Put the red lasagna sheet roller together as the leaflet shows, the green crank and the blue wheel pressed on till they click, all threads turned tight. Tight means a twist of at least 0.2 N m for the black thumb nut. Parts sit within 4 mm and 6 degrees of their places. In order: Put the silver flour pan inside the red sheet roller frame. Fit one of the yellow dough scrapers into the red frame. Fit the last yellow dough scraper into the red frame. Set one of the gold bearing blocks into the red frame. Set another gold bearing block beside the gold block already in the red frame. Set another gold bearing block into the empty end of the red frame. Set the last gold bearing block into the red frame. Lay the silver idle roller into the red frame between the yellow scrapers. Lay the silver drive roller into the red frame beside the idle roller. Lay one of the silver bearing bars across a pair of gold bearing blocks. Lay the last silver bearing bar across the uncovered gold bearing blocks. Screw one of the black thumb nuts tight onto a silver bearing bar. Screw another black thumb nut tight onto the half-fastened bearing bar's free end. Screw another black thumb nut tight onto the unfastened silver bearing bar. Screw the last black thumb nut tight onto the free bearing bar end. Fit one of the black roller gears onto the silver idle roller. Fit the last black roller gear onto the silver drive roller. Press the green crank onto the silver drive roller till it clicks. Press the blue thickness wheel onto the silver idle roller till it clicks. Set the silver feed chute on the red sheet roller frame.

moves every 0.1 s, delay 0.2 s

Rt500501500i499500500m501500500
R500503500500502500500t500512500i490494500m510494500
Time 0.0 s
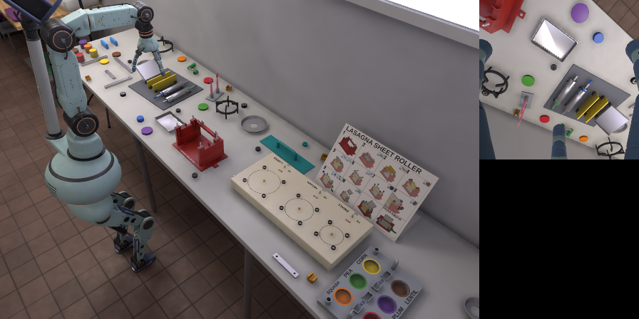C544 R397720637500600500430499571142t500418647i571541647m429541647e329657583

R500508500500505500500
R500512501500508500500t500510499i491495499m509495499
R500515501500510500500t500507499i491495499m509495499
R500517501500511500500t500506500i490495500m510495500
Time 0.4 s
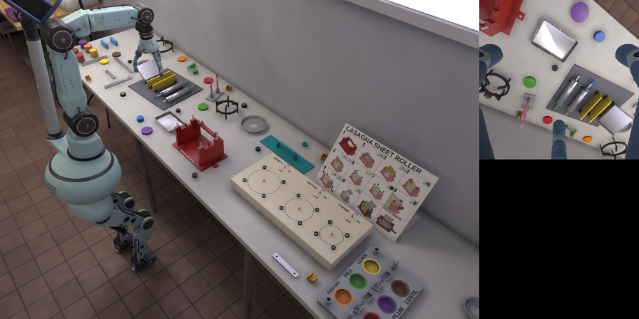C544 R397722637500600500434499575125t500429647i561535647m439535647e329657583

R500519501500512500500t500505500i490494500m510494500
R500520501500513500500t500506500i489494500m511494500
R499521501500514500500t500507500i490494500m510494500
R499521501500513500500t500508500i490494500m510494500
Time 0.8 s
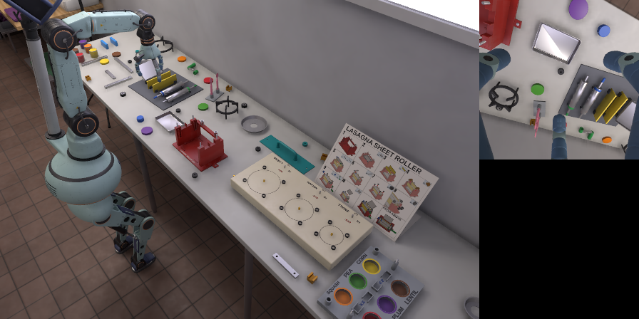C544 R397730638500600500448499585103t500437647i550529647m450529647e330658584

R500520501500513500500t500509500i490494500m510494500
R500520501500514500500t500509500i490494500m510494500
R500520501500513500500t500509500i490494500m510494500
R500520501500513499500t500511500i490494500m510494500
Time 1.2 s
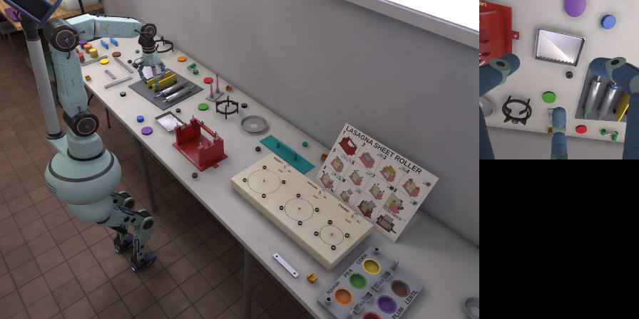C544 R397739638499600500467500594077t500447646i537522647m463522647e331658585

R500521501500514499500t500512500i489494500m511494500
R499521501500513500500t500512500i490494500m510494500
R500520501500513500500t500512500i495497500m505497500
R500520501500514500500t500512500i496498500m504498500
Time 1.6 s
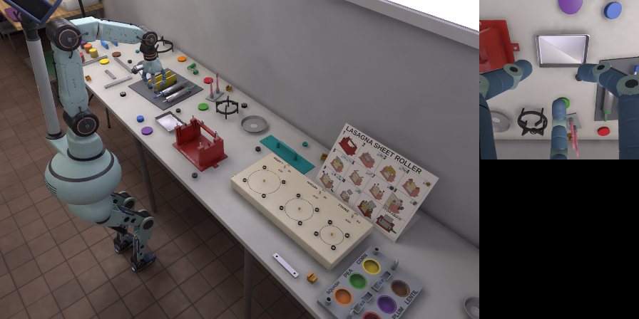C544 R397748639500600500487500599049t500461647i525515647m475515647e333658587

R500520501500514500500t500501500i497498499m503498499
R499521500501513500500t500508497i486492494m514492494
R500521501501513500500t500505500i499500500m501500500
R500520501500513500500t500511496i490494495m510494495
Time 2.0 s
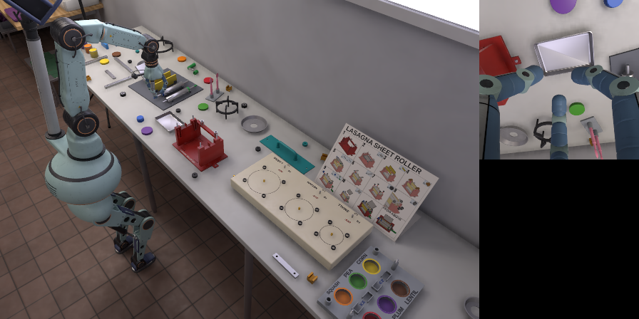C544 R397757639500600500508500600034t500471647i519511646m481511646e336659589

R500520501500513500500t500501502i506503503m494503503
R499521501500514500500
R500520501500514499500t500497502
R500520500500513499500
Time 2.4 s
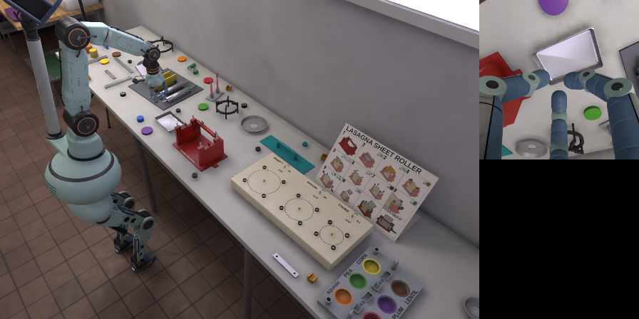C544 R397767640499600500528500596021t500479646i515508645m485508645e339659592

R500521501500513500500
R499520501500514500500
R499521501500514500500
R500520501500513500500
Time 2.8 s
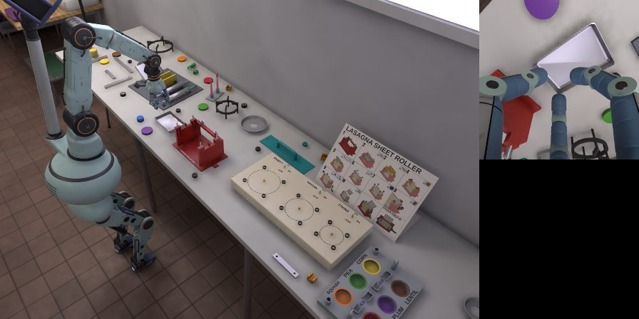C544 R397776640500600500547500588029t500477646i519511647m481511647e343661595

R500521501500513500500
R500520501501513500500
R500519500501513500500
R500518500500512500500
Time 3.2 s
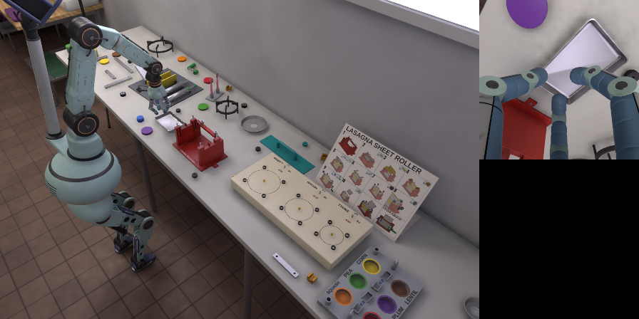C544 R397785641500600500565501576029t500477646i519511647m481511647e348663599

R500517500500510500500
R499515500500507500500
R499513500
R500511500
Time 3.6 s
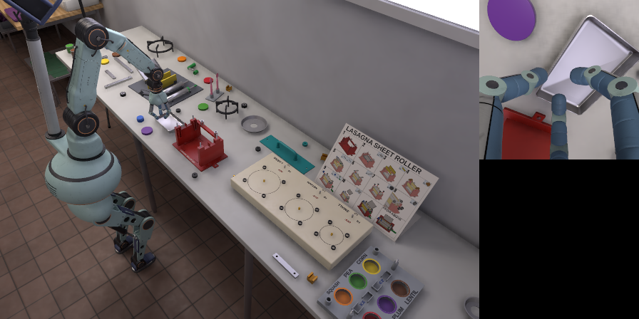C544 R397793641499600500577500564029t500477646i519511647m481511647e353665603

R500509500
R500506500
R500503500
hold
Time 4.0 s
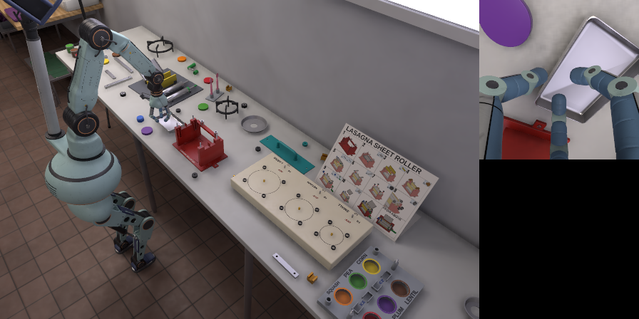C544 R397797641500600500578500563029t500477646i519511647m481511647e355667606

hold
R500500500
R499504500500500499500
R499509500
R499515500
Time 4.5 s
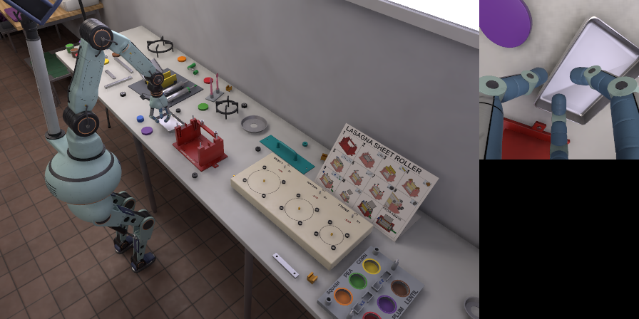C544 R397798641500600500578500563029t500477646i519511647m481511647e356667606

R499520500
R500519500
R500515500
R500507500
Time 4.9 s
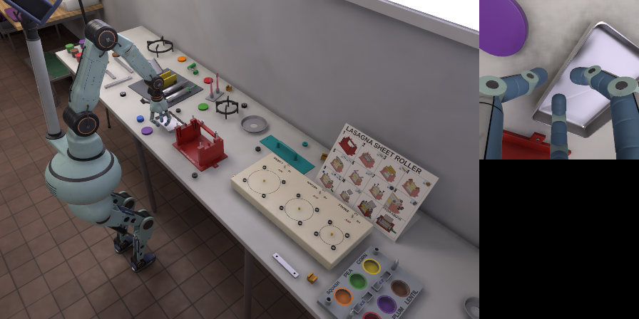C544 R397805641500600500578500563029t500477646i519511647m481511647e359670609

hold
Ri501501500m500501500
hold
Ri501502500m499502500
Ri501502501
R500501500m499502501
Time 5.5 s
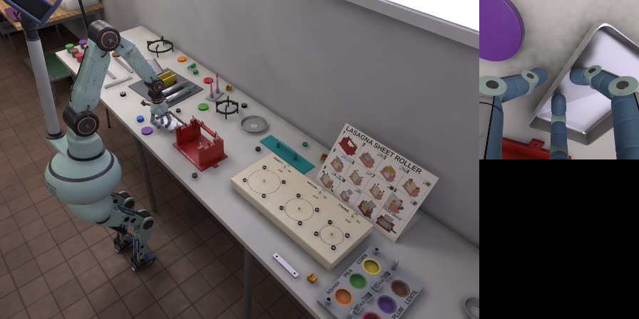C544 R397807641501600500578499563029t500477646i520511646m480511646e361671611

R500500500i501502502
hold
R500501500
Ri502502501
Rt500505500i497498501m504498501
Rm504497500
Rt500505500i496498500m504497500
Rt500505500i495497499m505497499
Rt500505500i495497500m505497500
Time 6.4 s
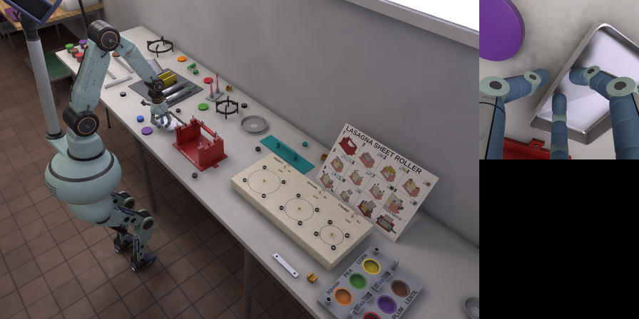C544 R397807641501600500578499563025t500481646i518510647m482511647e361671611

Rt500505500
Rt500505500i496498500m504498500
Rt500505500i496498500m504498500
Rt500499500i496498500m504498500
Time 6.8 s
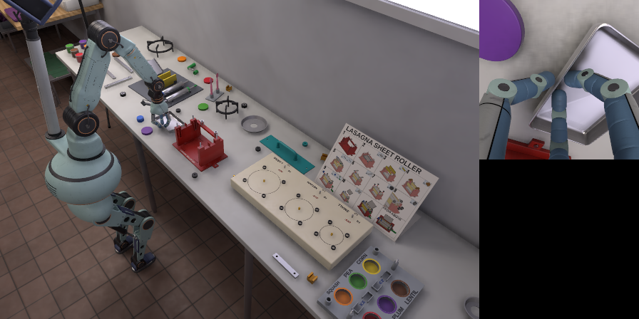C544 R397807641501600500578499563013t500487646i513507646m487507647e361671611

Ri496498500m504498500
Rt500499499i496498500m504497500
Ri496497500m504497500
Ri496497500m499500500
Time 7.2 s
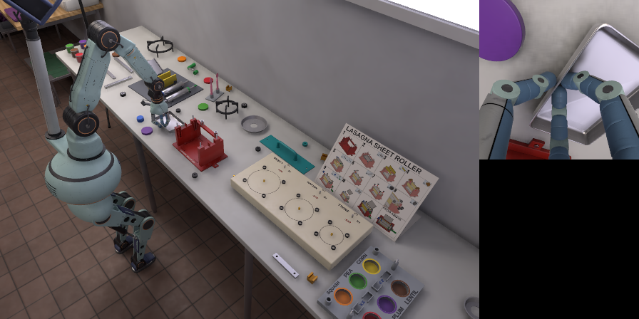C544 R397807641501600500578499563006t500487647i509505647m491505647e361671611

Rt500511495i487492491m513492491
Rt500522487i475485478m526485478
Rt500530479i467481465m535481465
Rt500528480i468481467m533481467
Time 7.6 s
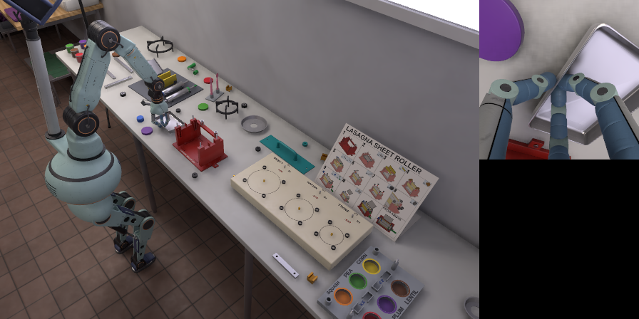C544 R397807641501600500578499563000t500489646i505503646m493503646e361671611

hold
hold
R500483500
R500465500500500500500
R500454500501500499500
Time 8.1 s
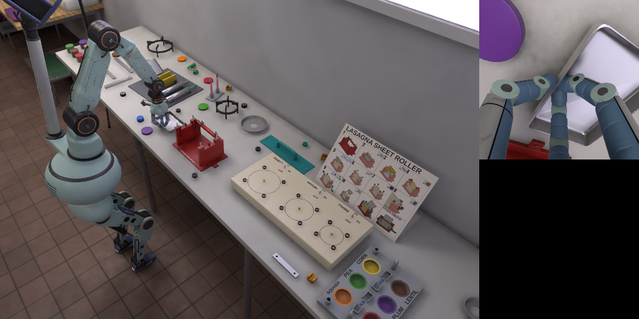C544 R397807641501600500578499563000t500490645i504503645m495503645e361671611

R501448499502500498500t500526482
R503444497502500498500
R505446493502500498500
R512452485502500498500
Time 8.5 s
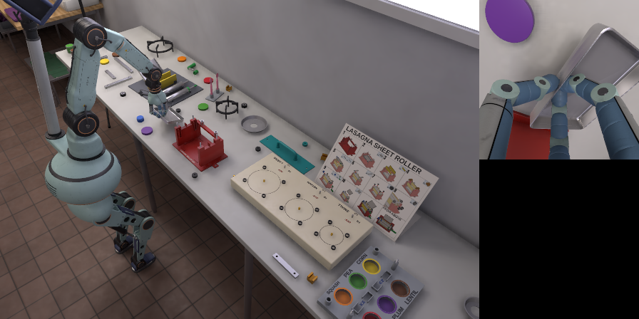C544 R397789641502600502577497563000t500491644i504504645m495503645e349663601

R520459474501500498500
R526470465501500497500
R529480460502500497500
R532488457502500497500
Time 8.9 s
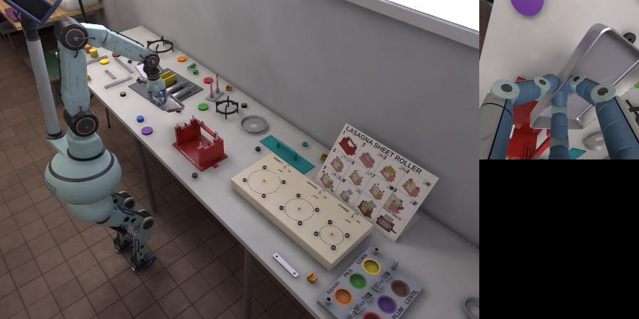C544 R402767634505600505577493563000t500491644i504503645m495503645e337659590

R533495456501500497500
R534499455501500498500
R533501455501500497500
R533504454501500497500
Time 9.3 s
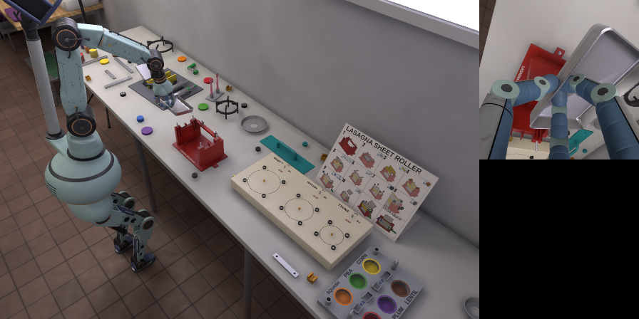C544 R415761615509599508577488563000t500491644i504504645m495503645e335658588

R533506455501501497500
R532511457501501497500
R528516462501500497500
R518522475501500498500
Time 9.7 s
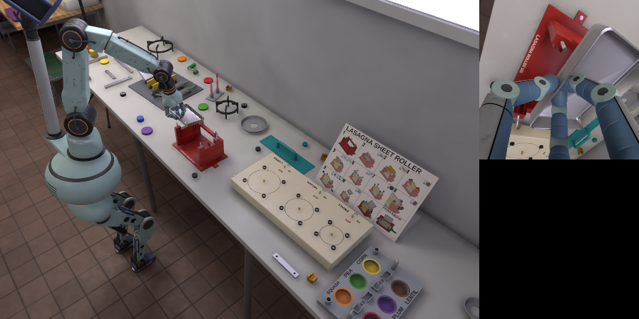C544 R429762596512599511576483562000t500491644i504504645m495503645e344660588

R508524489
R501517497
hold
hold
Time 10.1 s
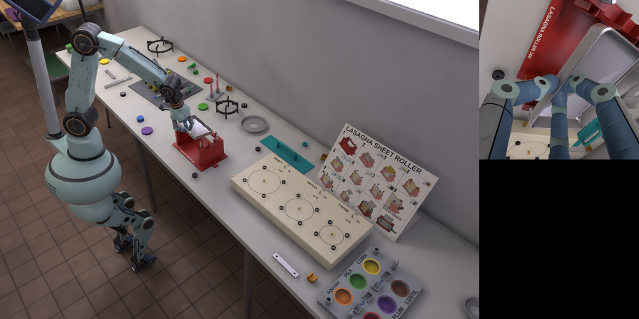C544 R437771584515598513576481562000t500491644i504504645m495503645e355663586

hold
R500501500503500496500
R500503500505499493500
R499504500506499492500
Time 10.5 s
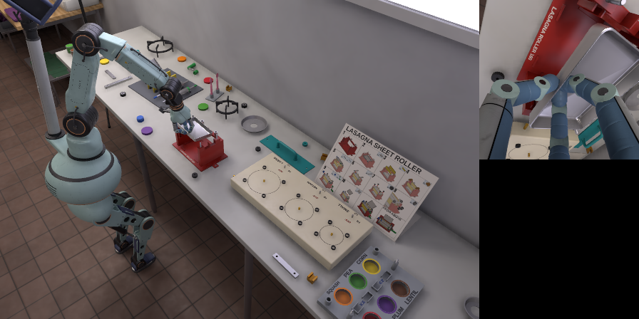C544 R437772584515598512576481562000t500491644i504504645m495503645e356663586

R499507500505499492500
R499516499503499495500
R499526499
R500532500
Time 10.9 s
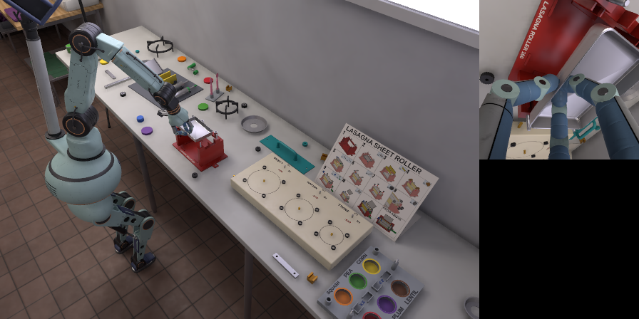C544 R437774584526595520572467561000t500491644i504504645m495503645e354662585

R500533500
R499530500
R498527500
R499522500
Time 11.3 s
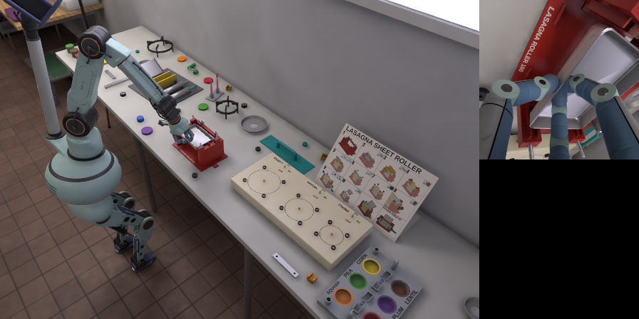C544 R438787584527594521571466561000t500491644i504504645m495503645e362665584

R500516500
R500508500
hold
hold
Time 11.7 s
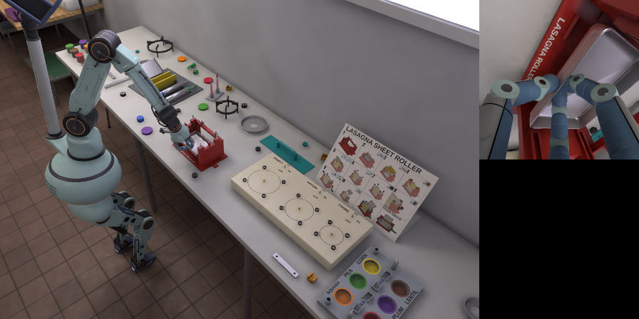C544 R437797585527594521571466561000t500491644i504504645m495503645e370669584

R502505501500500501500
R504511502
R504511502
R502509501500500500500
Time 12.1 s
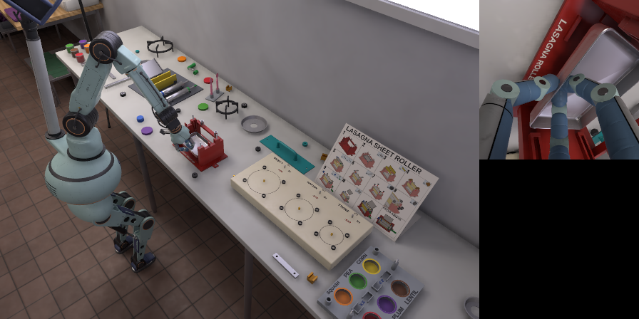C544 R438799585526594521571466561000t500491644i504504645m495503645e372670583

R500506501
R500504500
R500504500
R500504500
